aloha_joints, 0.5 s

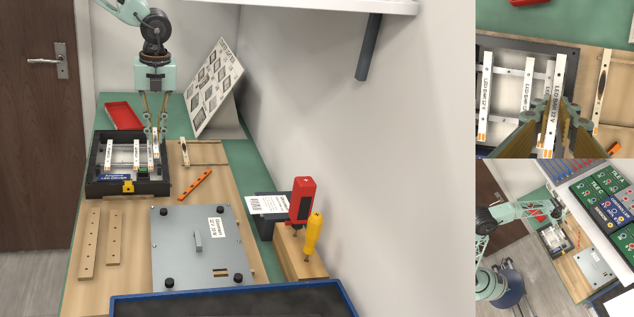R joints -3 38 86 0 55 -87, 882 48 94, 1 0 -100, 100 0 1, 15. Torso joints 31. Base. Camera 834 -1203 739, 22 84 -49, 98 -19 10
[-0.055, 0.668, 1.504, 0.004, 0.962, -1.516, 0.08, 0.031, 0.000, 0.000, 0.000]

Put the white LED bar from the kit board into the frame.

[-0.049, 0.570, 1.752, 0.004, 0.838, -1.522, 0.00, 0.031, 0.000, 0.000, 0.000]
